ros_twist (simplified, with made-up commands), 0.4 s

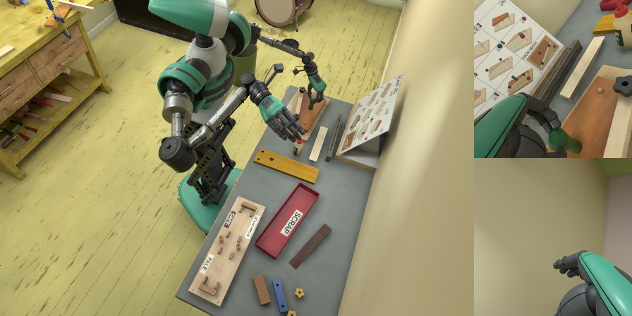R 480 -297 610, 81 -14 -57, 32 -71 63, 96, tips 15 -12 123, 21 106 124, 4 106 125, -13 107 122, -28 104 102. L 416 397 115, -1 0 -100, -89 47 1, 29, tips 15 -24 124, 24 -67 125, 7 -68 125, -10 -43 56, -22 -41 51. Base. Camera 593 -984 1375, -25 54 -81, 91 42 0

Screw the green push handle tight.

right_twist: {linear: {x: 0.000, y: 0.000, z: 0.000}, angular: {x: 0.00, y: 0.00, z: 0.00}}
right_gripper: {position: 0.096}
right_thumb: {thumb_x: 0.000, thumb_y: 0.000, thumb_z: 0.000}
right_index: {index_x: 0.000, index_y: 0.000, index_z: 0.000}
right_middle: {middle_x: 0.000, middle_y: 0.000, middle_z: 0.000}
right_ring: {ring_x: 0.000, ring_y: 0.000, ring_z: 0.000}
right_little: {little_x: 0.000, little_y: 0.000, little_z: 0.000}
left_twist: {linear: {x: -0.001, y: 0.000, z: 0.001}, angular: {x: -0.01, y: 0.01, z: 1.34}}
left_gripper: {position: 0.041}
left_thumb: {thumb_x: 0.002, thumb_y: 0.016, thumb_z: 0.001}
left_index: {index_x: 0.001, index_y: -0.019, index_z: 0.000}
left_middle: {middle_x: 0.000, middle_y: -0.014, middle_z: 0.000}
left_ring: {ring_x: 0.000, ring_y: 0.005, ring_z: 0.009}
left_little: {little_x: -0.001, little_y: 0.002, little_z: 0.007}
cmd_vel: {linear: {x: 0.000, y: 0.000}, angular: {z: 0.000}}
